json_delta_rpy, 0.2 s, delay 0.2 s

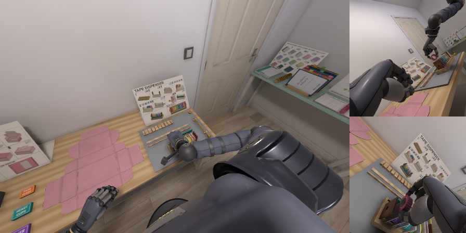R 403 -229 138, 23 -16 -96, 97 -7 25, 25, tips 15 19 124, 15 72 125, 6 45 63, -10 42 57, -22 41 51. L 340 131 132, 38 -69 -62, -30 54 -79, 5, tips 15 -37 125, 21 -57 125, 4 -57 126, -13 -58 122, -28 -59 109. Base. Head -34 49. Camera 114 -44 759, 55 -37 -75, -57 -83 0

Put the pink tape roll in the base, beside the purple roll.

{"right": {"position": {"x": 0.6, "y": 0.6, "z": -2.0}, "rotation": {"roll": -0.4, "pitch": 0.2, "yaw": 0.0}, "grip": 0.10}, "left": {"grip": 0.05}}
